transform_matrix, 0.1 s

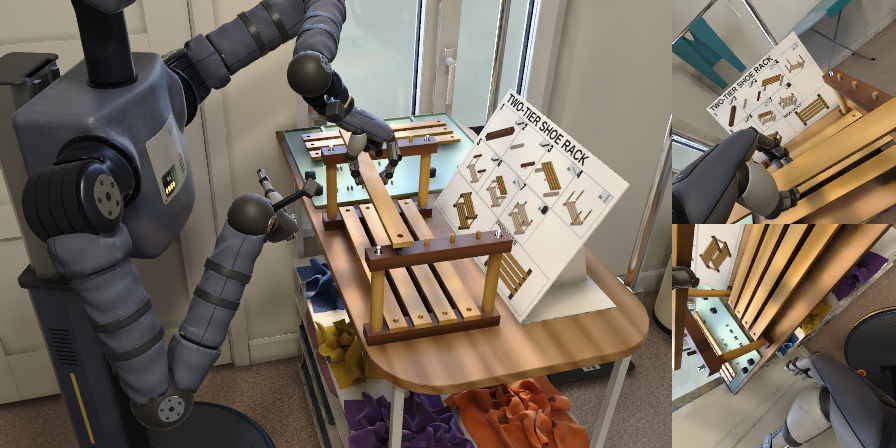R 275 114 146, -30 95 0, 40 13 -91, 96, tips 15 -12 123, 21 106 124, 4 106 125, -13 107 122, -28 104 102. L 457 90 217, 1 -1 -100, -94 -35 0, 28, tips 15 -24 124, 24 -67 126, 6 -68 125, -10 -43 56, -22 -41 51. Base. Camera 524 -968 806, -10 83 -55, 99 12 -1
right matrix: 0.866 0.399 -0.300 0.275 0.271 0.128 0.954 0.114 0.419 -0.908 0.002 0.146; gripper: 0.096; thumb: 0.015 -0.012 0.123; index: 0.021 0.106 0.124; middle: 0.004 0.106 0.125; ring: -0.013 0.107 0.122; little: -0.028 0.104 0.102
left matrix: 0.345 -0.939 0.008 0.457 -0.939 -0.345 -0.010 0.090 0.012 -0.004 -1.000 0.217; gripper: 0.028; thumb: 0.015 -0.024 0.124; index: 0.024 -0.067 0.126; middle: 0.006 -0.068 0.125; ring: -0.010 -0.043 0.056; little: -0.022 -0.041 0.051
base: 0.000 0.000 0.000

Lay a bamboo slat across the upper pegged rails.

left matrix: 0.328 -0.944 0.019 0.457 -0.944 -0.329 -0.014 0.091 0.019 -0.014 -1.000 0.214; gripper: 0.013; thumb: 0.016 -0.033 0.123; index: 0.023 -0.060 0.125; middle: 0.006 -0.064 0.123; ring: -0.010 -0.044 0.055; little: -0.021 -0.041 0.051
